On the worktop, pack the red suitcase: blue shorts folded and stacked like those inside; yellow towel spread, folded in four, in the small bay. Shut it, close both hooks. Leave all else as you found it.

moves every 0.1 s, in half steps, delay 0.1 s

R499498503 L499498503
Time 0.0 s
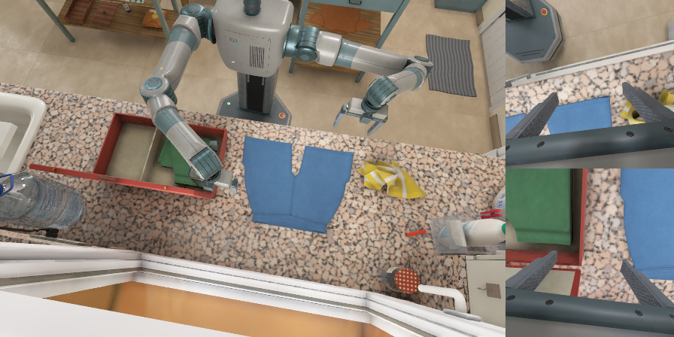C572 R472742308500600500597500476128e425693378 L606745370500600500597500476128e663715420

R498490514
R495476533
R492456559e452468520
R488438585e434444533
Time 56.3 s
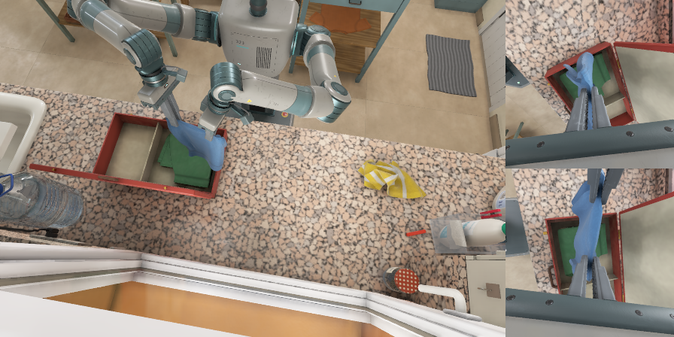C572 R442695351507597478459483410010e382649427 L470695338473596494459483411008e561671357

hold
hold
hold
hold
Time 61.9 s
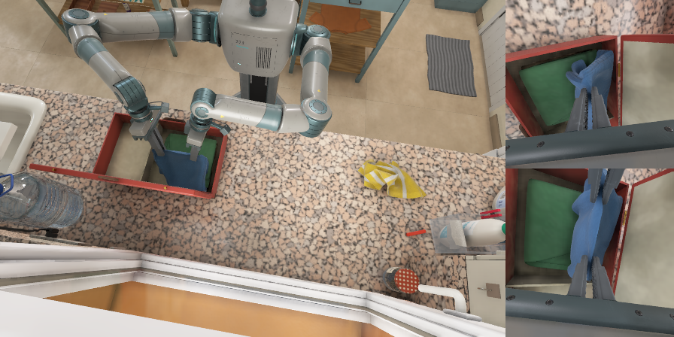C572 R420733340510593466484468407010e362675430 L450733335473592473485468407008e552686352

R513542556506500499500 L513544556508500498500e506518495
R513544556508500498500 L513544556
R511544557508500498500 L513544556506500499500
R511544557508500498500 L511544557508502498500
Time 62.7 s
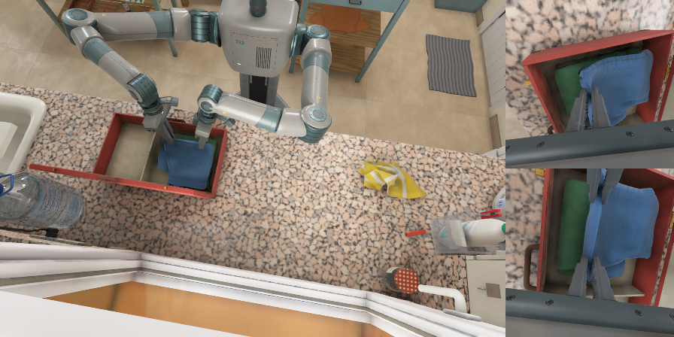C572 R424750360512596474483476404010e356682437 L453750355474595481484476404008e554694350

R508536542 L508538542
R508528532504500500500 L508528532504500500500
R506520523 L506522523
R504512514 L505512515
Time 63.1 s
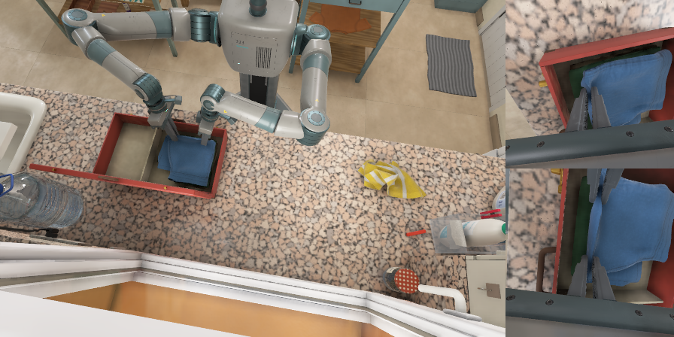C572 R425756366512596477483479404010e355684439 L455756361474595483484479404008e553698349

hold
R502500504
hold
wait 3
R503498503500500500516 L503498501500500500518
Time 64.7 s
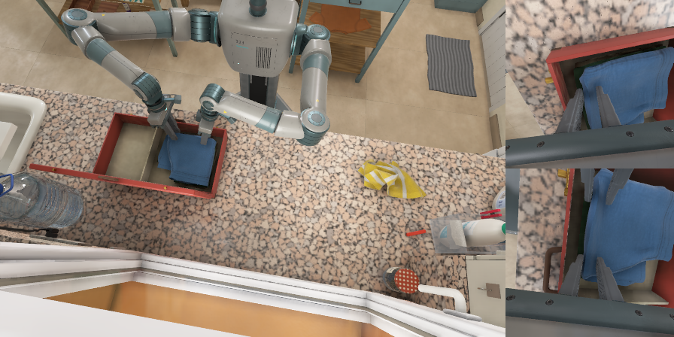C572 R425752367513598482483485403026e355682438 L455752362475596489484485403026e553697350

R503402501519500498500 L501404502519500498500
R502392499518500496500 L502392499517500499500
R502386495514500498500 L502386495514500498500e483444516
R500384491 L500384491e483436521
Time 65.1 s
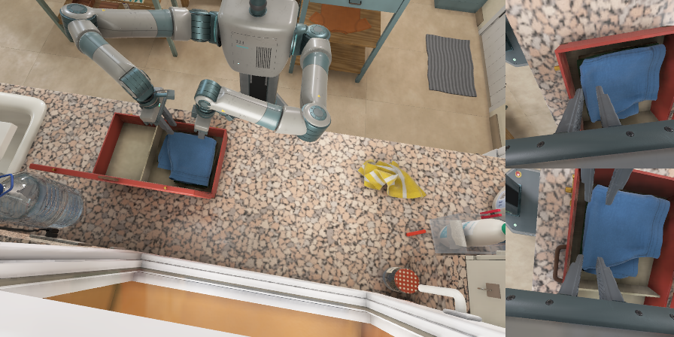C572 R425734367515599495483497401026e360673435 L455734362477597501483497401026e552688352

R502394490 L500394491
R502412490 L500412491
R501440493 L501440493
R502468495 L502468495
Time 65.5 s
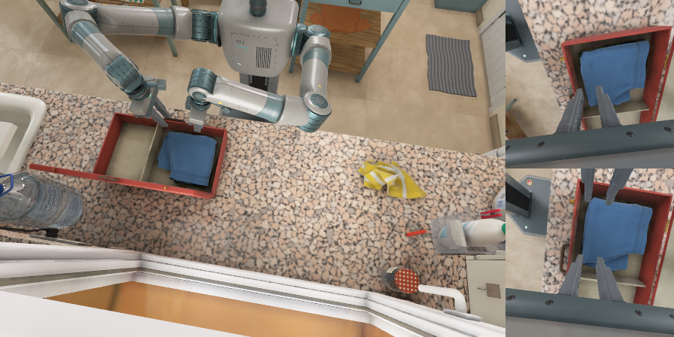C572 R425717365516599497483500401026e364667434 L454717360478597504483500401026e549679355

hold
hold
hold
hold
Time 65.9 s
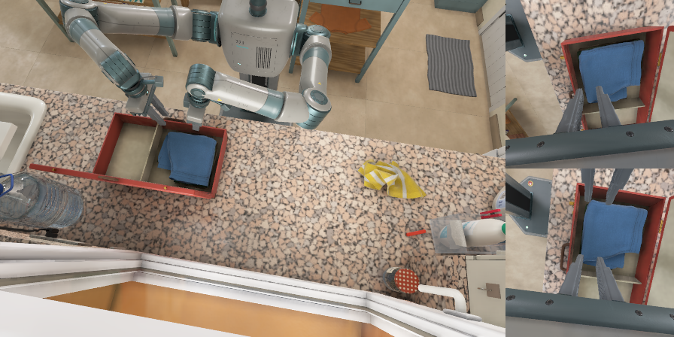C572 R425715365516599497483500401026e365666434 L454715360478597504483500401026e549678355

B500502500
B500509500
B500519500
B500530500
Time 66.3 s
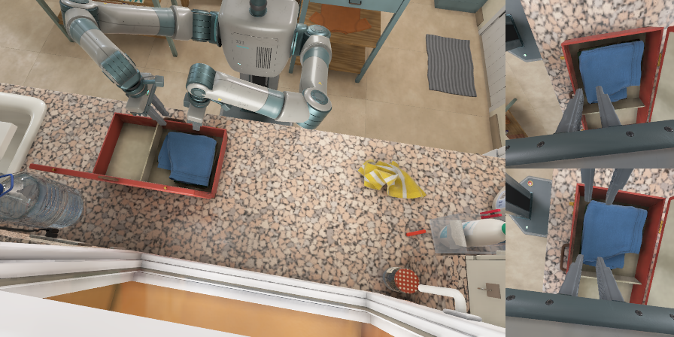C572 R425715365516599497483500401026e366666433 L455715360478597503484500401026e551678355

B500539500
B500547500
B499553500
B499559500
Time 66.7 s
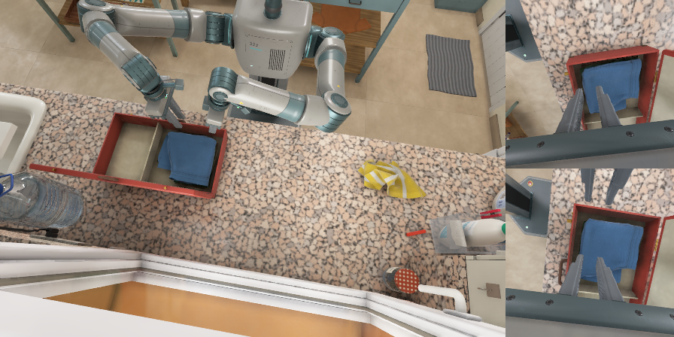C572 R442715362516599497483500401026e382666430 L472715357478597504484500401026e567678352

B500563500
B500566500
B500567501
B500567501
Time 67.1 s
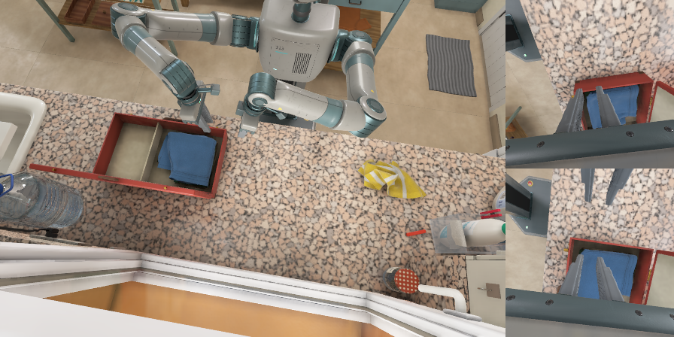C572 R469715357516599497483500401026e409666426 L498715352478597504484500401026e593678348

B500566500
B499562500
B499557500
L500498504 B500551500
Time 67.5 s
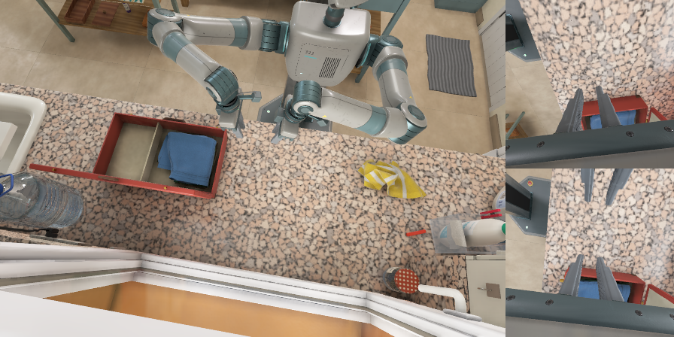C572 R501715351515599497483500401026e443666420 L530715346478597504484500401026e627678342

R499498503 B500544500
B500535501
B500526500
B500516500
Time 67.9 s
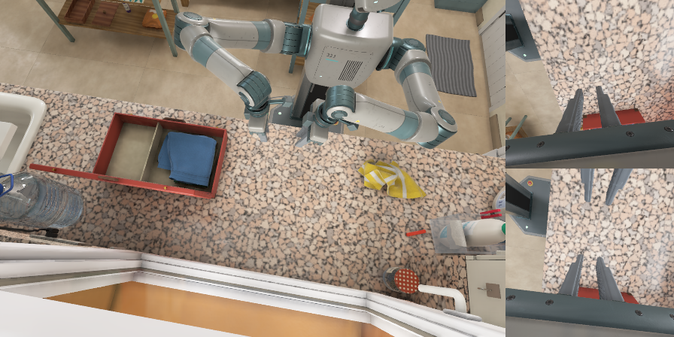C572 R519715348515599497484500401026e459666417 L548715343477597504484500401026e643678339

hold
hold
hold
hold
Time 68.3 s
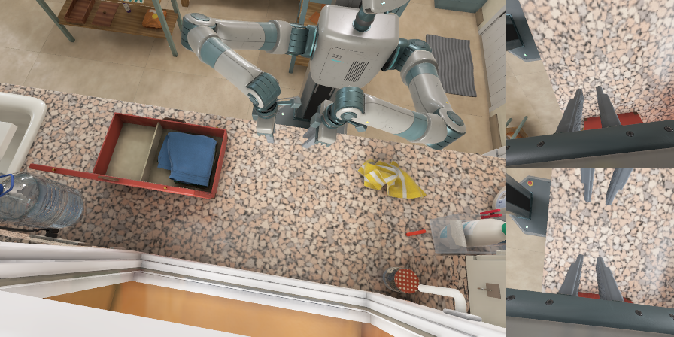C572 R520715348515599497484500401026e460666416 L550715343478597504484500401026e645678339

hold
hold
R524498500499500498500 L527498501502494499500
R545502497498502496500 L550500499503486497500
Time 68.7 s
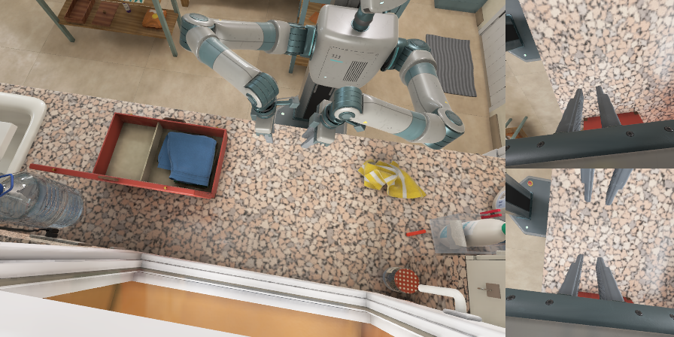C572 R521715348515599497484500401026e461666416 L550715343478597504484500401026e646678338

R578506493499502494500 L589502497504476494500
R603508490498502492500e535484455 L617506492507470490500
R618512489499502489500e539484451 L635510493508464488500
R620514489499504489500e543486449 L638514494508464488500
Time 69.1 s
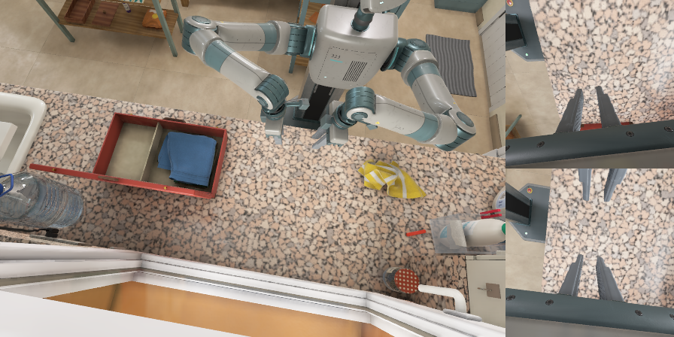C572 R534716346519598496482500402026e466664410 L565716342481598503498503400026e660679337

R618518488497504488500e542490448 L637516496508462488500
R616520488497504488500e544492447 L635518497508462488500
R617522490497502488500e546494446 L633522498508462488500
R617526490499502487503e549496444 L633524498508464488500
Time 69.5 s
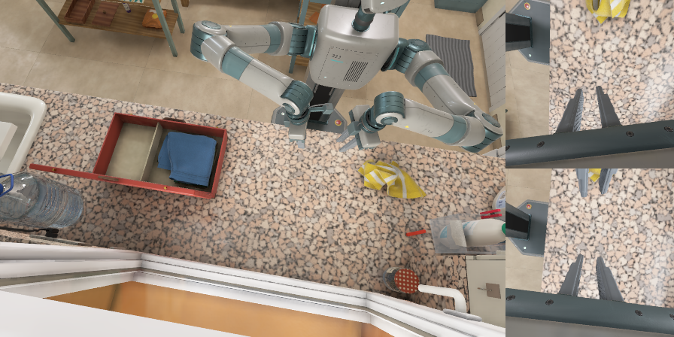C572 R551719344524597495480500402026e471662403 L586718341486599503518506402026e675679337

R614528489497502488500 L632526499508464488500
R612530490498504490503 L632528499508462488500e607516526
R610534491498502490500 L628530500508462488500e606518530
R610536491498502490503 L627530499504462489504
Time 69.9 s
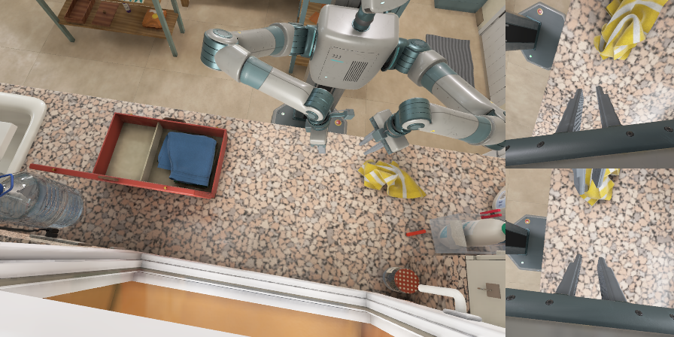C572 R574725341531595493479500402031e483660391 L612724340492600506543508410026e700683342

R608542490498502490500 L625534500500460491500
R606548491498502490500e567508445 L623540500498460492500
R604552492498502490500 L622548501497458493500
R602554493498502490505 L617552501495460494504
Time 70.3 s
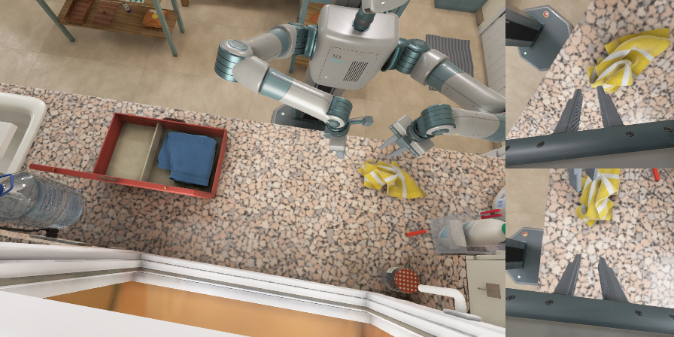C572 R590732339535593492478500403034e492661384 L631729339496600505561507421030e714686347

R592552495 L606552502495464494500
R579546494497502493500 L591548502496468495500
R560538497497502495500 L572538502496474495500
R541528499497502495500 L552528503497480497500e542516534
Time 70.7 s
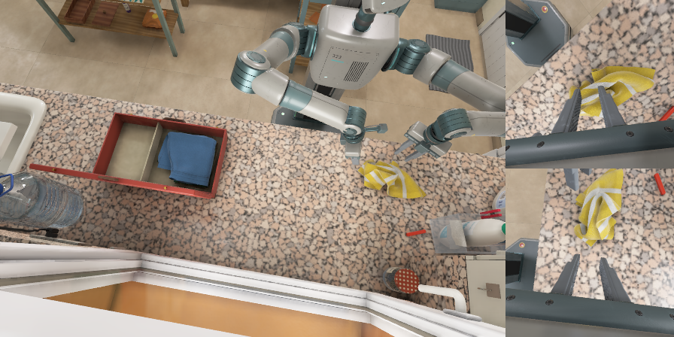C572 R608742337539592491476500403039e505663374 L652740339498600501579502439034e734694359

R522516501 L528514504498490496500
hold
R501500502
hold
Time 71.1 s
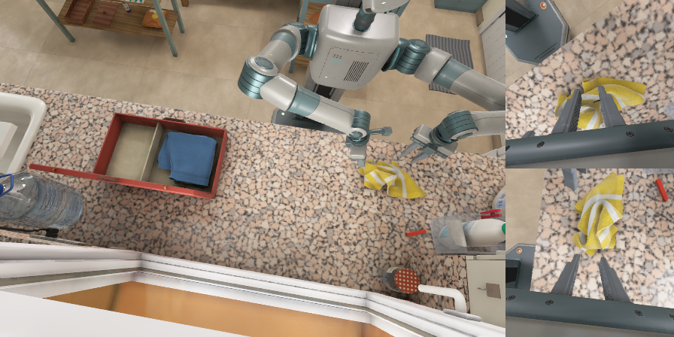C572 R613745337541591490476500403039e507664373 L657743339499600500583501444034e737695361

hold
L499498503
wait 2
R495498503 L495498503
R493498503 L493498503
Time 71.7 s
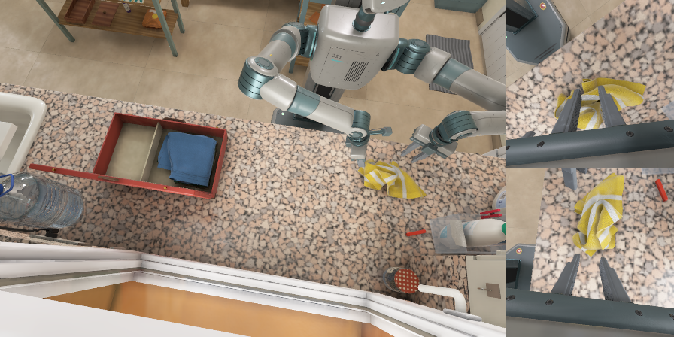C572 R613745337541591490476500403039e507664373 L657743339500600500583500444034e736695361

hold
hold
hold
hold
R503498501496500502500 L504500494500502500500
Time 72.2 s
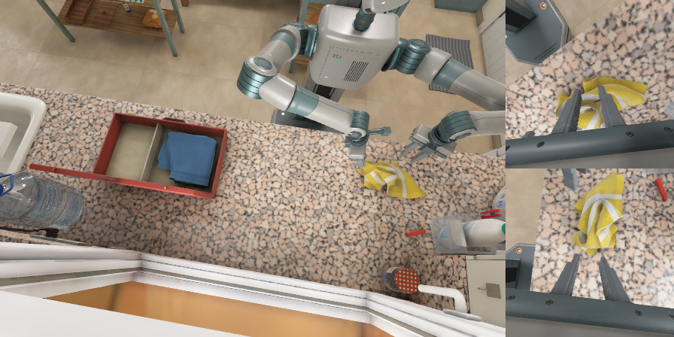C572 R612745337541591490476500403039e507664373 L656743339500600500583500444034e736695361

R510500498491500504497 L513502485500506500503
R517500494484500509500 L523506474500510500500
R524502489479502512497 L532508465500514500500
R525502488475502514500 L536508459500518500500
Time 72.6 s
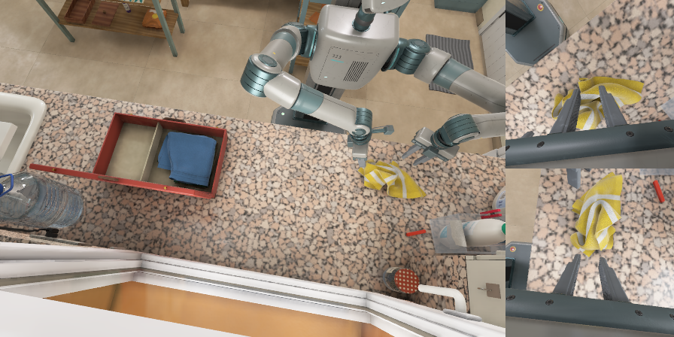C572 R615745336537591483476491403034e512660373 L660744335500600501580501440037e738697362

R525506486475502514500e573450510 L537508456498518501500
R525508486475502514500e576452511 L535508457497518499500
R522510485474502514496 L535508457497518499503
R523512487475500514500 L535508457499518498500
